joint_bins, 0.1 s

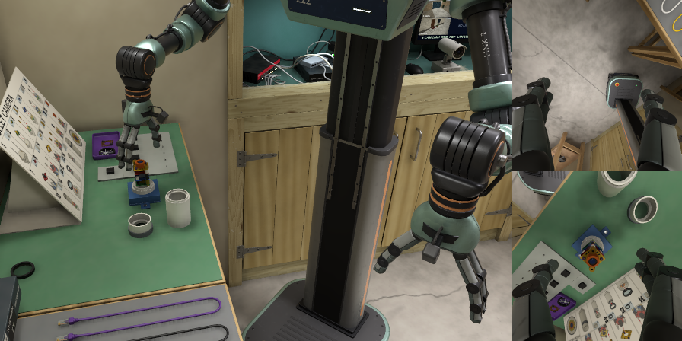R joints -18 41 113 37 -87 4, 348 -386 981, 5 -1 -100, 98 18 5, 114, tips 0 -66 146, 12 65 147, -12 66 147. L joints 18 27 96 28 -114 93, 489 381 1089, 0 0 -100, 0 -100 0, 126, tips 0 75 145, 12 -74 147, -12 -74 147. Torso joints 931. Base. Camera 1090 475 1627, -70 -48 -53, -58 82 3

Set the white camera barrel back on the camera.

132 116 127 120 122 100 200 128 130 127 128 124 127 128 124 128 128 128 128 128 128 128 255 128 128 128 128 128 128 128 128 128 128 128 128 128
